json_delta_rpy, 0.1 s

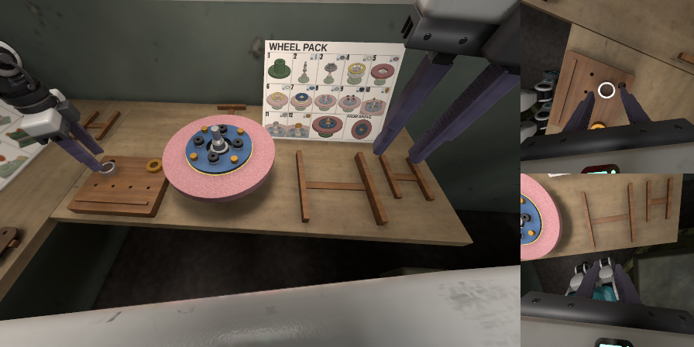R 300 -211 303, 0 0 -100, -42 -91 0, 35. L 522 414 92, 0 1 -100, 94 35 0, 56. Base. Head -5 54. Camera 143 -7 485, 58 -6 -81, -9 -100 0

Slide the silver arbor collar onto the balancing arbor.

{"left": {"position": {"x": -0.1, "y": -0.3, "z": -8.1}, "rotation": {"roll": 0.0, "pitch": 0.0, "yaw": 0.3}}}
